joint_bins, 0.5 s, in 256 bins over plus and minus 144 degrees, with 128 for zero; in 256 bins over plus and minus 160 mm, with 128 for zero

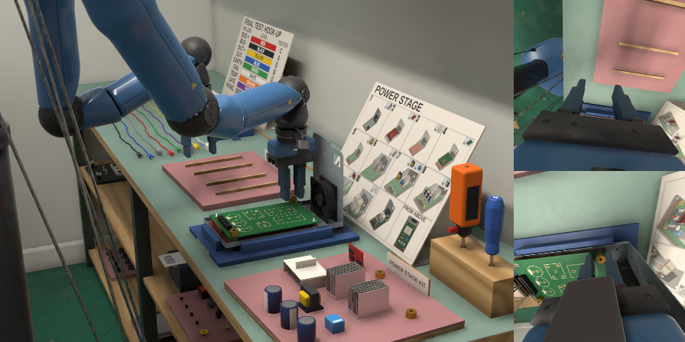R joints -33 28 62 0 -90 -61, 518 67 69, 0 0 -100, 100 6 0, 23. L joints 7 -8 122 0 -113 -97, 368 252 137, 0 0 -100, 100 0 0, 50. Torso joints 729. Base. Camera -138 -1462 704, 33 88 -33, 93 -36 -3

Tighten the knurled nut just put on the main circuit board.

128 129 126 128 129 110 26 128 128 128 128 128 128 136 128 128 128 128
